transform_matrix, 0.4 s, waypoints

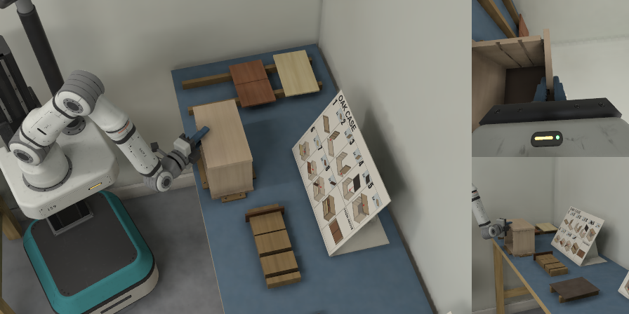R 309 479 174, -35 94 -1, 0 1 100, 12. Base. Camera 1408 -20 1680, -52 28 -81, 53 85 -4
matrix: -0.936 0.001 -0.351 0.309 -0.351 0.011 0.936 0.479 0.004 1.000 -0.010 0.174; gripper: 0.012
base: 0.000 0.000 0.000

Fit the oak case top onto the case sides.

matrix: -0.936 0.004 -0.351 0.310 -0.351 0.017 0.936 0.481 0.009 1.000 -0.014 0.174; gripper: 0.000
